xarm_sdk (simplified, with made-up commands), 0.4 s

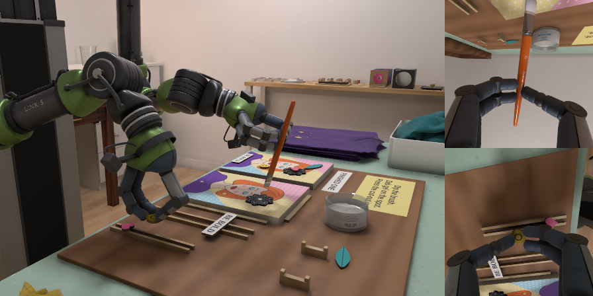R 418 -131 827, 0 0 -100, -100 7 0, 11, tips 0 -15 128, 12 14 131, -12 14 130. L 556 69 931, 86 -38 -34, 40 91 0, 4, tips 0 11 129, 12 -10 130, -12 -9 130. Base. Camera 807 -587 1101, -48 84 -25, 87 50 0
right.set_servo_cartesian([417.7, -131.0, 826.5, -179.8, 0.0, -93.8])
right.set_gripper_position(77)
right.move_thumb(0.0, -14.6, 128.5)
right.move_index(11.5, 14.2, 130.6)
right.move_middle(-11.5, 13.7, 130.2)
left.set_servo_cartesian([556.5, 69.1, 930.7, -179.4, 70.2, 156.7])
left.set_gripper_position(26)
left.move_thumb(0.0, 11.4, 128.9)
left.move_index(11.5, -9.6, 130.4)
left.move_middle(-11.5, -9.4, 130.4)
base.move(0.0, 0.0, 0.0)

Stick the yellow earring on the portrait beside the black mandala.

right.set_servo_cartesian([417.8, -130.7, 834.7, -180.2, -0.2, -93.8])
right.set_gripper_position(0)
right.move_thumb(0.0, -7.1, 123.9)
right.move_index(11.5, 7.7, 127.2)
right.move_middle(-11.5, 9.1, 128.2)
left.set_servo_cartesian([575.1, 107.0, 917.8, -179.4, 70.2, 156.8])
left.set_gripper_position(0)
left.move_thumb(0.0, 2.4, 123.9)
left.move_index(11.5, 2.4, 121.4)
left.move_middle(-11.5, 1.4, 122.9)
